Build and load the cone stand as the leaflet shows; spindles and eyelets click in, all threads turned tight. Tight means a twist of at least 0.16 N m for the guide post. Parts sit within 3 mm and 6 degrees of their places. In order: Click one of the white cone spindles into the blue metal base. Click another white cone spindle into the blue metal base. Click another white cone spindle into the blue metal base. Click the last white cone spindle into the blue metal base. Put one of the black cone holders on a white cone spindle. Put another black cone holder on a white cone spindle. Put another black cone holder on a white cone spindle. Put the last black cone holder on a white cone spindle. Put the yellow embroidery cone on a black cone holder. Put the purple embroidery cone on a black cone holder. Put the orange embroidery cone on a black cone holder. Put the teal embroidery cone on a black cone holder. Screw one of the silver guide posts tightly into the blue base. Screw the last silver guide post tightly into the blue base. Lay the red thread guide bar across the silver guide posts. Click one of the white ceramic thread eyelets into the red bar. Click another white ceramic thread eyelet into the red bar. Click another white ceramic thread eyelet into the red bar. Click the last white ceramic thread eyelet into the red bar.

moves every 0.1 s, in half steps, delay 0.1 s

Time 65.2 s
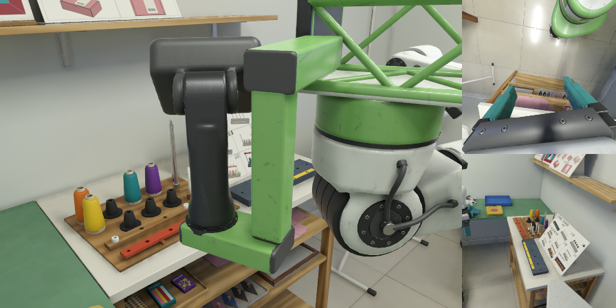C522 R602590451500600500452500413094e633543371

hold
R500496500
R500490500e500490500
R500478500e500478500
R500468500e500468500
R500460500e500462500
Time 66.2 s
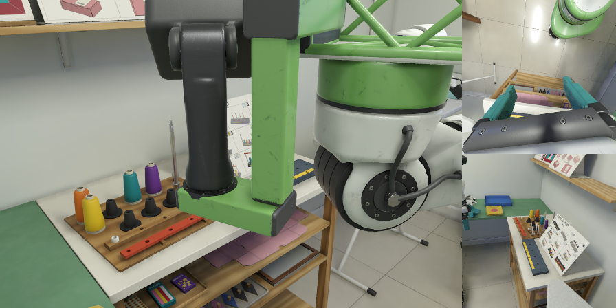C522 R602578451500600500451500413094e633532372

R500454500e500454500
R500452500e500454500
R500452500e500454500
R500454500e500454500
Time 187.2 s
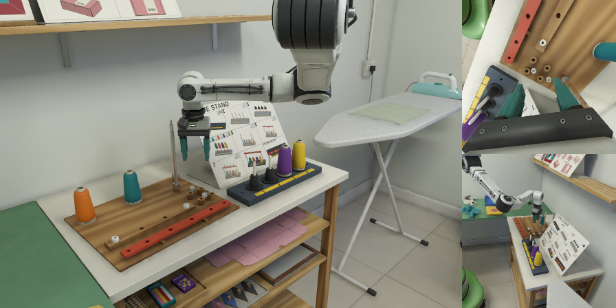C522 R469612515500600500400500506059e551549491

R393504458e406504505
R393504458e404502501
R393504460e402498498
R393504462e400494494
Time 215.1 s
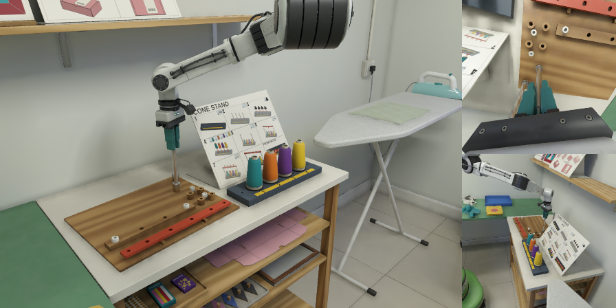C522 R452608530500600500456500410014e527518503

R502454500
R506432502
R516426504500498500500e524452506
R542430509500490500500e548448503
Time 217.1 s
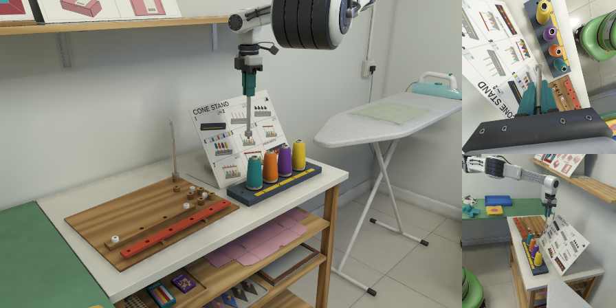C522 R519569555500600500552500415014e578493493

R588472529500462500500e532490480
R590476525500462500500e532494480
R592478523502460500500e532500482
R592482523502460500500e530498480
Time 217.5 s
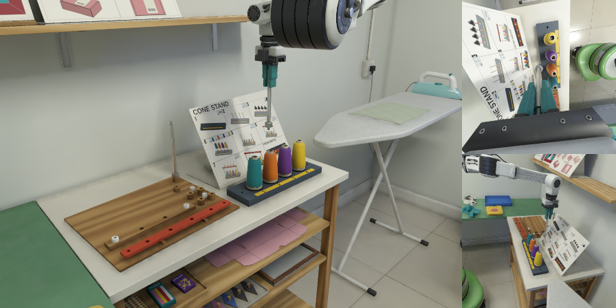C522 R535564560500600500571500430014e583492490

R592486521500462500500
R592500519500462500500
R590516517500462500500
R582538515500460500500
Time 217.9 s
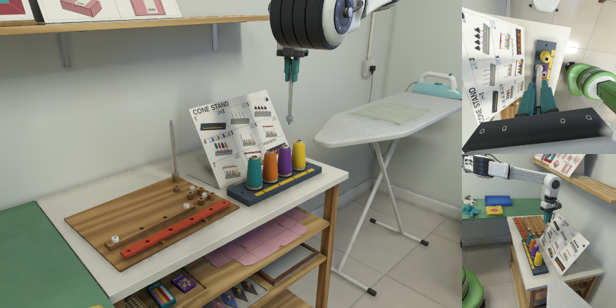C522 R554561565500600500588500452014e588493486

R570556515500460498500e506536498
R554574511500460498500e500540502
R540582507502462500500
R526588504500464500500
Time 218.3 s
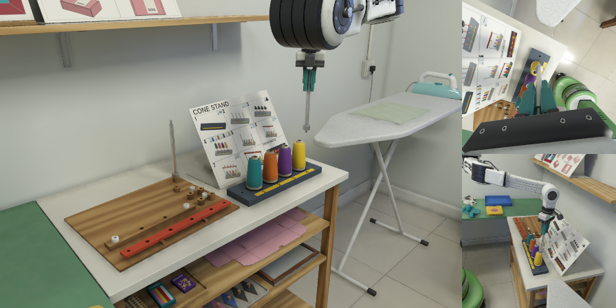C522 R570575568500600500598500482014e590503486

R518588504500466500500
R508578502500478500500
R506566500e490532502
R502544500
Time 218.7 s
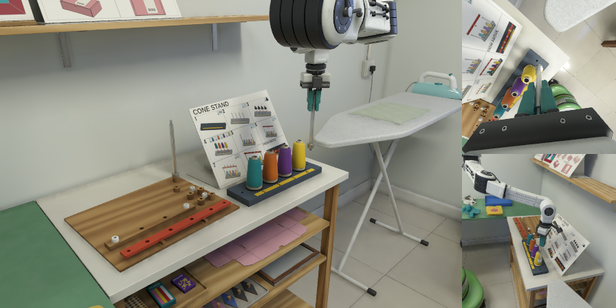C522 R573592569500600500600500501014e588514487

R500526502
R500512500
R500506500
R500500500
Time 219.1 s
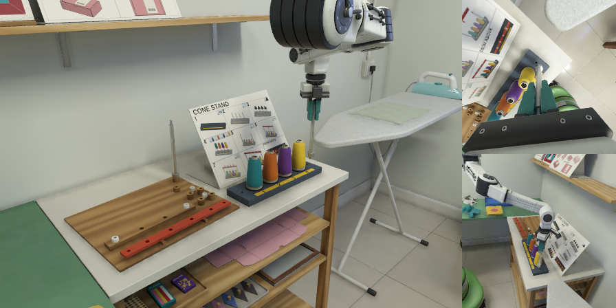C522 R574597569500600500600500501014e587515487

hold
hold
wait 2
R494508508
R488518514
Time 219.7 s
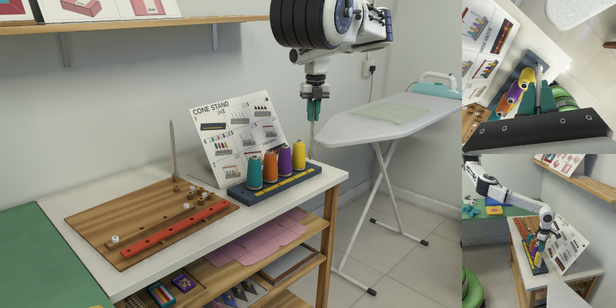C522 R574598569500600500600500501014e586516488

R486524514
R492524508
R498522504
R500518502
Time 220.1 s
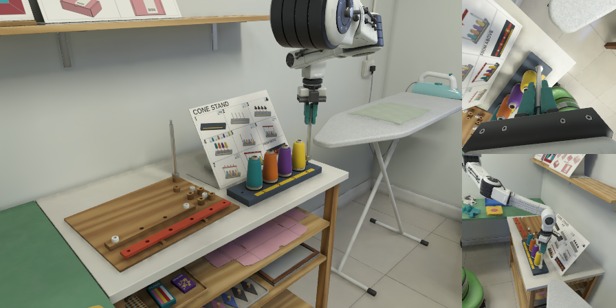C522 R572602572500600500600500501014e582519490

R500516500
R500514498
R500508500
hold
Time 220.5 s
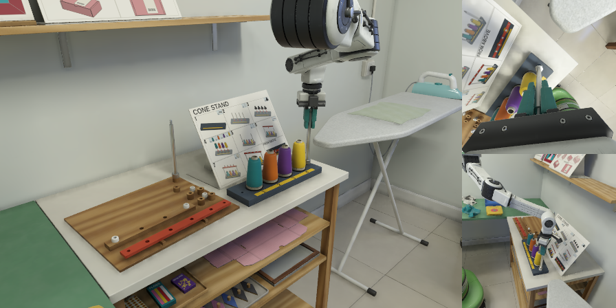C522 R571606572500600500600500501014e581521490

hold
R500502500
R500500498500506500500
R500500498500544500500
R500500500500586500500e500498500
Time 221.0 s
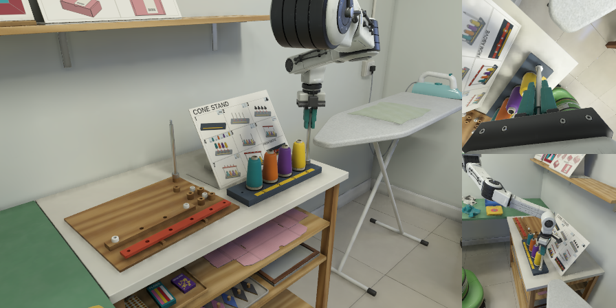C522 R571606572500600500599500489014e581522490

R500500500500608500500
R500500500500610500500e500498500
R500500500500612500500
R500500500500612500500e500498500
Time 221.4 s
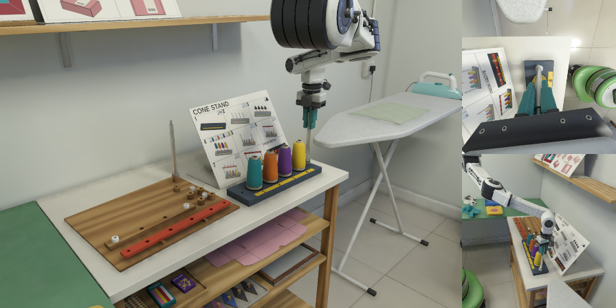C522 R571606572500600500571500429014e581521490

R500500500500612500500
R500500500500612500500
R500500500500612500500e500500498
R500500500500612500500
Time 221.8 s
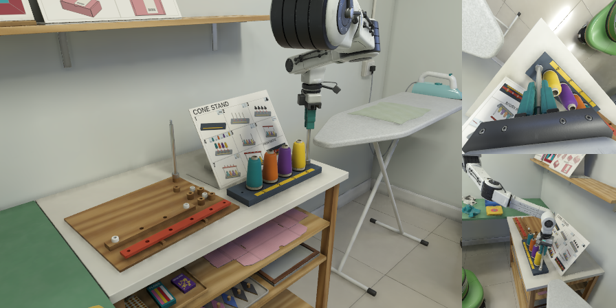C522 R571606572500600500499500400014e581522490

R500500500500612500500e498498502
R500500500500612500500
R500500500500614500500e500498500
R500500500500614500500
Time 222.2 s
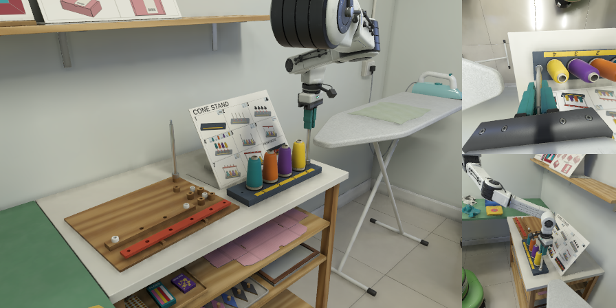C522 R571606572500600500421500439014e581522490

R500500500500612500500
R500500500500612500500e498500502
R500500500500612500500
R500500500500612500500e498498504
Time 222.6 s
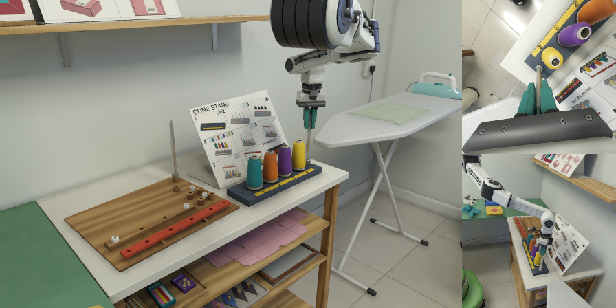C522 R571606572500600500401500514014e581522490

R500500500500612500500
R500500500500612500500
R500500500500612500500e500500498
R502500500500612500500
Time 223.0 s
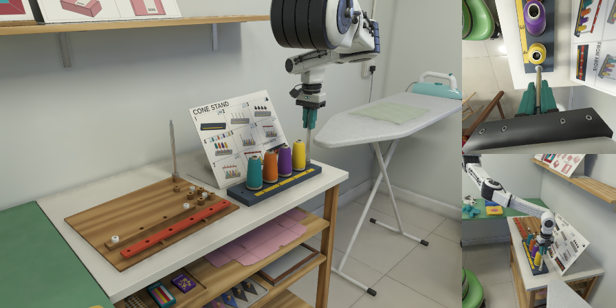C522 R571606572500600500441500581014e581522490

R502500500500612500500e498498504
R500500500500614500500
R500500500500614500500
R500500500500612500500e500502498
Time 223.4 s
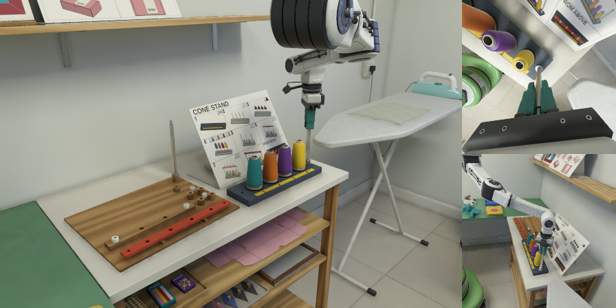C522 R571606572500600500508500600014e581522490

R502500500500612500500
R502500500500604500500e500498500
R500500500500568500500
R500500500500528500500
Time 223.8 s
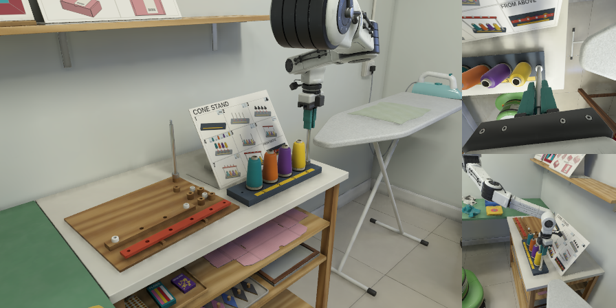C522 R571606572500600500575500566014e581522490

hold
hold
R500502500500500500510
hold
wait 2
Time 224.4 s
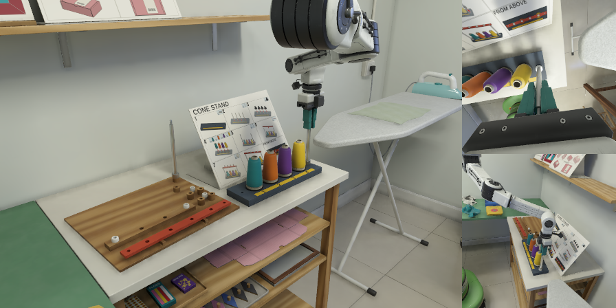C522 R571606572500600500577500564017e581523490

hold
hold
R500498500500492500500
R500498500500454500500
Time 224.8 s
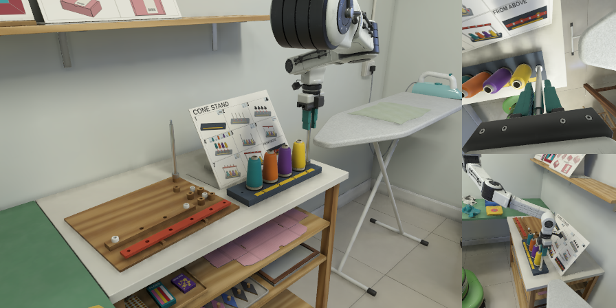C522 R571606572500600500576500565024e581523490

R500500498500414500500
R500500498500394500500e502496500
R500500500500390500500
R500498500500388500500
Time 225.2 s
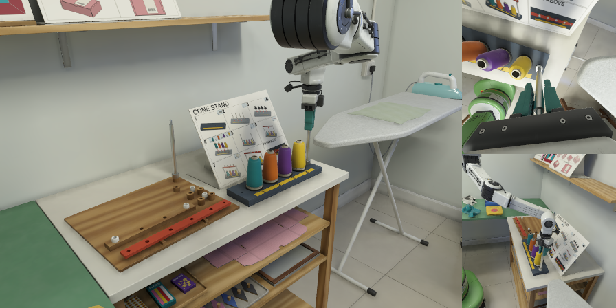C522 R571606572500600500518500598024e581522490

R500500500500388500500e500496500
R502498500500388500500
R500498500500388500500
R500500500500388500500e500498500
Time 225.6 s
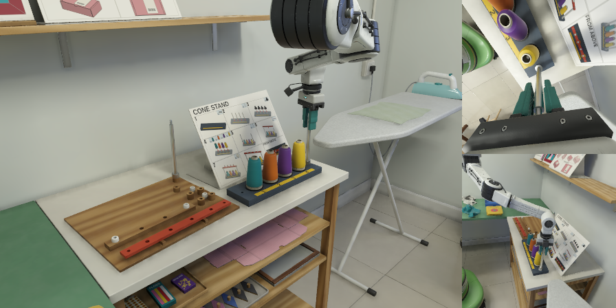C522 R571606572500600500442500582024e581522490

R500500500500388500500
R500498500500388500500
R500500498500388500500e500498502
R500500500500386500500
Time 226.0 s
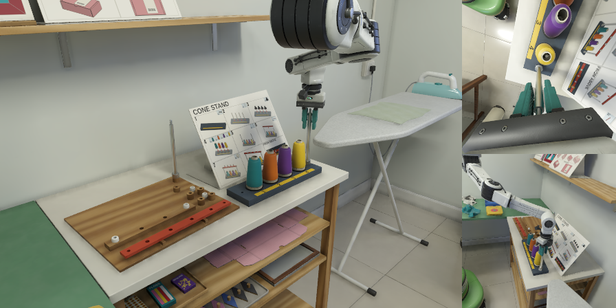C522 R571606572500600500403500525024e581522490

R500498500500386500500
R500500500500388500500e498498504
R500500500500388500500
R500500500500388500500
